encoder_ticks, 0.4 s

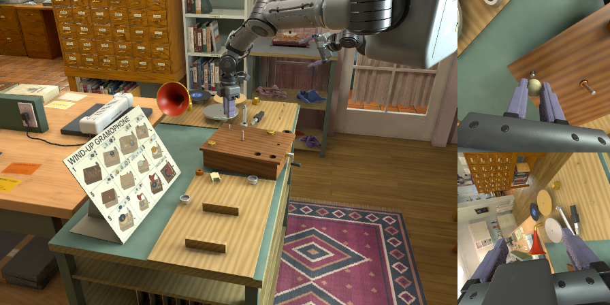R joints 1 54 -33 132 18 -59 131, 505 -259 345, 88 -2 -47, -47 -7 -88, 94. L joints 83 -2 -134 39 -54 27 -147, 618 109 159, 0 0 -100, -94 34 0, 23. Torso joints 654. Base. Camera -389 1195 798, 60 -64 -49, -73 -68 -1
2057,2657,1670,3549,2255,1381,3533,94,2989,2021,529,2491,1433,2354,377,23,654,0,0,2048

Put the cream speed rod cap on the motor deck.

2057,2658,1671,3549,2253,1382,3534,94,2987,2011,522,2483,1435,2356,374,0,654,0,0,2048
